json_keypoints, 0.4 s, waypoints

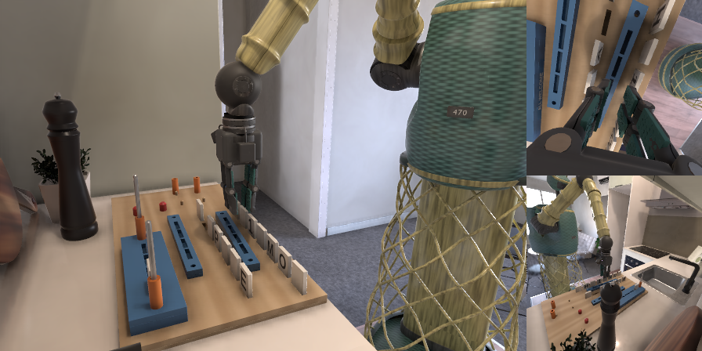R 721 -284 110, 2 0 -100, -88 47 -1, 23. Base. Camera 1230 186 381, -74 -60 -30, -63 78 0
{"arm": {"points": [719.5, -284.0, 229.7, 740.5, -294.1, 110.1, 702.4, -273.5, 109.5]}, "base": [0.0, 0.0, 0.000]}

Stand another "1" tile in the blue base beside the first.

{"arm": {"points": [679.5, -286.1, 196.8, 699.3, -296.7, 76.9, 661.1, -276.1, 76.6]}}
